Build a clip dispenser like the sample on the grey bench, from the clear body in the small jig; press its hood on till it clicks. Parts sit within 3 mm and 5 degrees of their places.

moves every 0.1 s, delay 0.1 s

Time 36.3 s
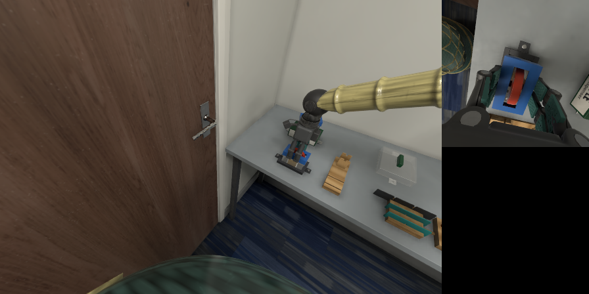C543 R577628382500600500564500577058e631513292

R500507499
R500509500
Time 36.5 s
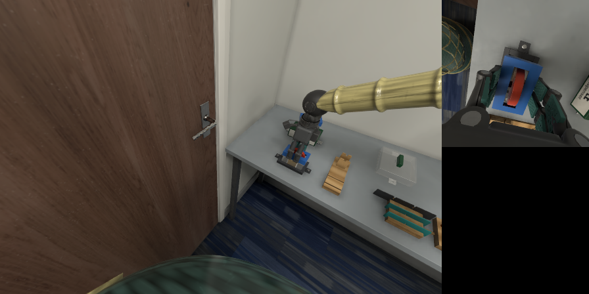C543 R577629382500600501564499577058e631513292

hold
hold
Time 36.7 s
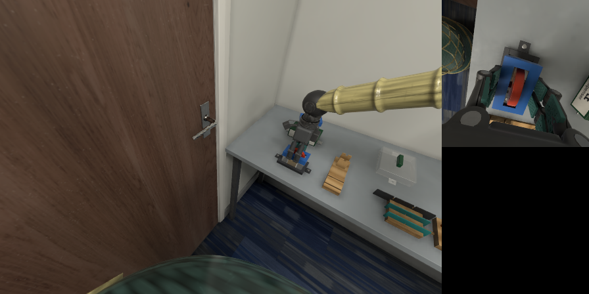C543 R578629383500600500564499577058e631513293

R500504499
R500501499500500500520
R500500499
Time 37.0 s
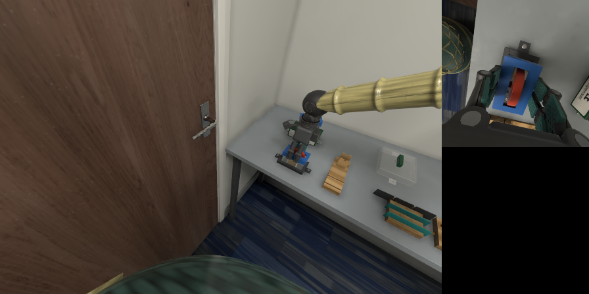C543 R577629382500600500564499577059e631513292

hold
hold
